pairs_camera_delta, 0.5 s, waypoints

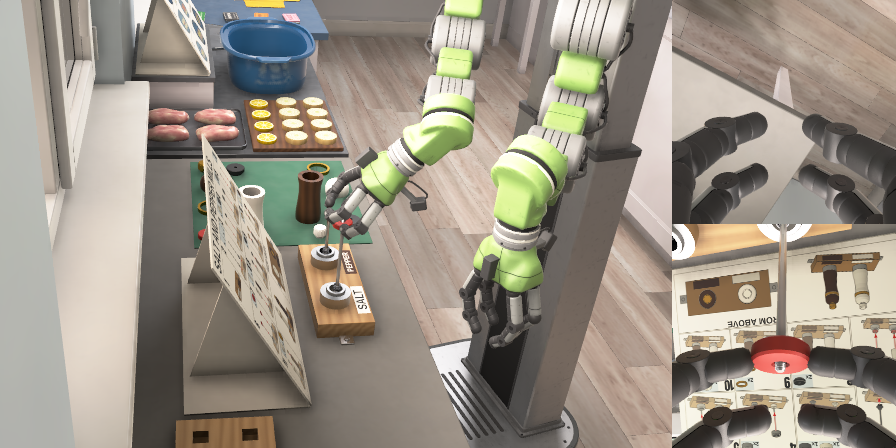R -6 -9 1354, -71 59 39, -1 54 -84, 28, tips 18 -23 131, 18 21 130, -18 15 129, -18 -16 129. L 228 148 1169, -7 85 52, 60 45 -66, 21, tips 18 18 147, 18 -18 147, -18 -18 146, -18 18 147. Base. Camera 887, 8 -85 -51

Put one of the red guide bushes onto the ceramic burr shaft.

R: position x=-7 y=+79 z=+49 rotation rx=-0.1 ry=-0.1 rz=-0.1 grip=-15 thumb thumb_x=+0 thumb_y=+6 thumb_z=-2 index index_x=+0 index_y=-7 index_z=-3 middle middle_x=+0 middle_y=-2 middle_z=+0 ring ring_x=+0 ring_y=+2 ring_z=+0 | L: position x=+0 y=+0 z=+0 grip=+1 thumb thumb_x=+0 thumb_y=+0 thumb_z=+0 index index_x=+0 index_y=+0 index_z=-1 middle middle_x=+0 middle_y=+1 middle_z=+0 ring ring_x=+0 ring_y=+0 ring_z=+0 | base forward=+0 left=+0 turn_left=+0.0
